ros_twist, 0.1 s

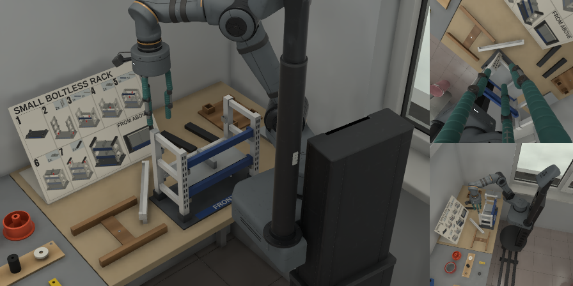R 444 235 279, -7 3 -100, 99 8 -7, 51. Base. Camera -937 861 1311, 69 -40 -60, -51 -86 -1

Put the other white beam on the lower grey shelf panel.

twist: {linear: {x: 0.057, y: 0.065, z: -0.192}, angular: {x: 0.06, y: 0.10, z: -0.04}}
gripper: {position: 0.051}
cmd_vel: {linear: {x: 0.000, y: 0.000}, angular: {z: 0.00}}
